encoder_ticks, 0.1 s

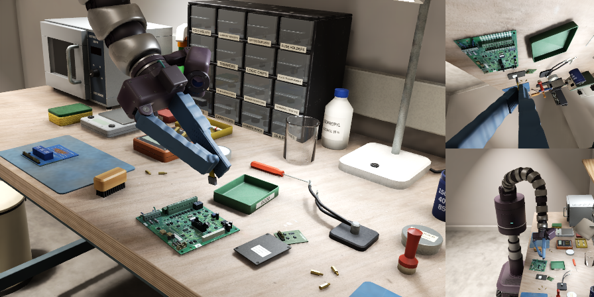R joints -34 22 -16 25 65 -12 3, 626 343 102, 78 3 -62, 5 99 11, 0. Torso joints 306. Camera 1060 -147 394, -61 70 -37, 74 67 5
1664,2295,1870,2336,2790,1911,2084,0,306

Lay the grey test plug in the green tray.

1750,2284,1788,2342,2603,1928,2318,0,306
